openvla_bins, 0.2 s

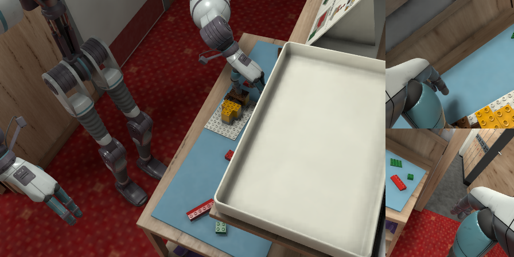R -361 193 968, 13 58 80, 78 44 -44, 119, tips 21 -14 152, 30 130 154, 6 130 155. L 205 -125 1291, 20 62 76, -82 -32 47, 47, tips 22 -13 153, 21 -106 154, 8 -54 93. Base. Camera 1096, -12 -58 -80

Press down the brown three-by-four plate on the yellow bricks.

128 128 128 128 128 128 255 128 128 128 128 128 128 128 128 128 129 131 132 128 128 128 111 128 129 128 128 128 128 128 128 128 128 128 128
